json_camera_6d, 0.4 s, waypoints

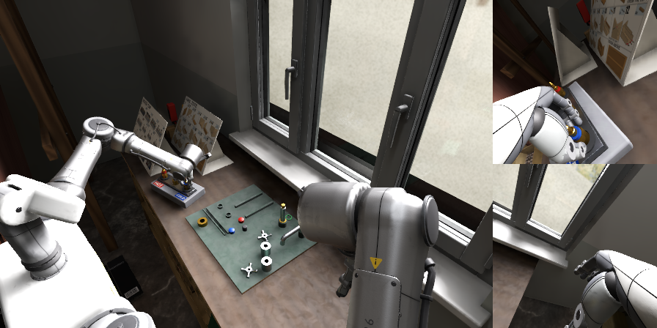R 219 197 513, 5 82 58, 96 -20 20, 104, tips 9 -10 133, 25 112 135, 7 113 135, -11 113 131. L -274 91 1339, 5 82 57, 72 36 -59, 27, tips 15 -29 134, 26 -72 135, 7 -72 135, -11 -43 71. Base. Camera 1690, -5 -82 -57
{"right": {"position": [0.219, 0.197, 0.513], "rotation": [-0.274, -0.545, 0.793, 0.960, -0.197, 0.197], "gripper": 0.104, "thumb": [0.009, -0.010, 0.133], "index": [0.025, 0.112, 0.135], "middle": [0.007, 0.113, 0.135], "ring": [-0.011, 0.113, 0.131]}, "left": {"position": [-0.274, 0.091, 1.339], "rotation": [0.688, -0.441, 0.576, 0.724, 0.363, -0.587], "gripper": 0.027, "thumb": [0.015, -0.029, 0.134], "index": [0.026, -0.072, 0.135], "middle": [0.007, -0.072, 0.135], "ring": [-0.011, -0.043, 0.071]}, "base": [0.000, 0.000, 0.000]}

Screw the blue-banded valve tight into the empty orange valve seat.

{"right": {"position": [0.219, 0.197, 0.513], "rotation": [-0.274, -0.545, 0.792, 0.960, -0.197, 0.197], "gripper": 0.104, "thumb": [0.009, -0.010, 0.133], "index": [0.025, 0.112, 0.135], "middle": [0.007, 0.113, 0.135], "ring": [-0.011, 0.113, 0.131]}, "left": {"position": [-0.274, 0.091, 1.339], "rotation": [0.739, -0.418, 0.529, 0.672, 0.397, -0.625], "gripper": 0.021, "thumb": [0.015, -0.028, 0.134], "index": [0.026, -0.064, 0.135], "middle": [0.007, -0.064, 0.135], "ring": [-0.011, -0.043, 0.071]}, "base": [0.000, 0.000, 0.000]}
